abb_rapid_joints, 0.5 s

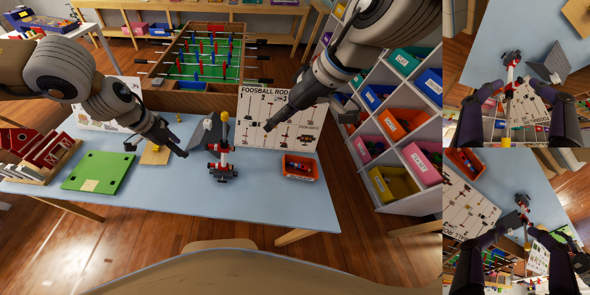R joints 131 33 -99 123 -70 19 60, 369 -157 411, 27 20 -94, -59 81 1, 38, tips 0 -27 146, 0 27 146. L joints 107 31 -106 113 -54 0 24, 410 106 281, 20 -37 -90, 86 51 -2, 44, tips 0 31 146, 0 -30 146. Torso joints 537. Base. Head -3 52. Camera 94 -4 679, 61 -3 -79, -6 -100 0
T_ROB_R: MoveAbsJ [130.8,33.2,-98.5,123.5,-70.4,18.9,59.9], vmax, fine, tool0;
T_ROB_R: g_MoveTo 38.1;
T_ROB_R: Set_thumb [0.0,-27.2,146.3];
T_ROB_R: Set_index [0.0,27.4,146.2];
T_ROB_L: MoveAbsJ [106.5,30.9,-105.5,112.9,-54.3,0.3,24.4], vmax, fine, tool0;
T_ROB_L: g_MoveTo 44.4;
T_ROB_L: Set_thumb [0.0,30.8,145.8];
T_ROB_L: Set_index [0.0,-30.2,146.3];
Set_torso [537.2];
Set_base [0.0,0.0,0.0];
Set_head [-3.3,52.3];

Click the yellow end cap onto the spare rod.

Stop;
